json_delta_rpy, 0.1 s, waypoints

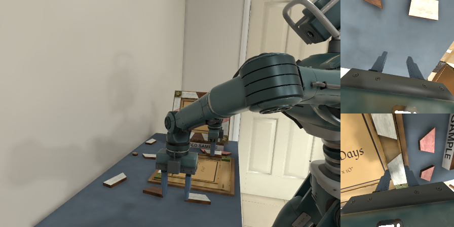R 397 -271 46, 0 -11 -99, 0 -99 11, 39. L 461 253 85, 0 0 -100, -100 0 0, 54. Base. Camera 326 866 430, 25 -95 -18, -97 -26 4

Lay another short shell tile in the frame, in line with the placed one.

{"right": {"position": {"x": 0.4, "y": -0.6, "z": -11.6}, "rotation": {"roll": 0.0, "pitch": 0.2, "yaw": 0.0}, "grip": 0.27}, "left": {"position": {"x": -0.5, "y": 0.7, "z": -0.6}, "rotation": {"roll": 0.1, "pitch": -0.3, "yaw": 0.0}}, "base": {"forward": -0.6, "left": -0.2, "turn_left": 0.0}}
